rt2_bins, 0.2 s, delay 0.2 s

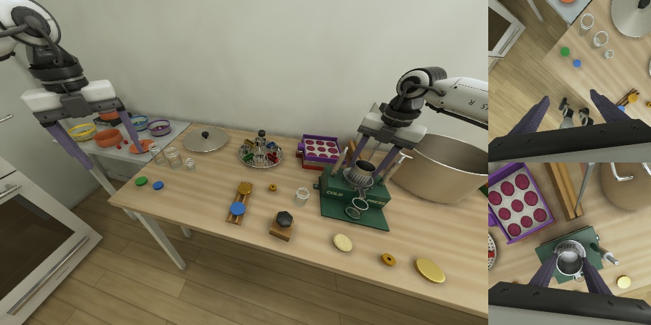R 542 -391 134, 0 0 -100, -72 -69 0, 60. L 480 332 237, 0 0 -100, 58 -82 0, 103. Base. Head 0 41. Camera 154 0 499, 75 0 -66, 0 -100 0

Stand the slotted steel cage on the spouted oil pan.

0 128 128 128 128 128 128 106 128 128 128 128 128 128 51 128 128 128 128 128
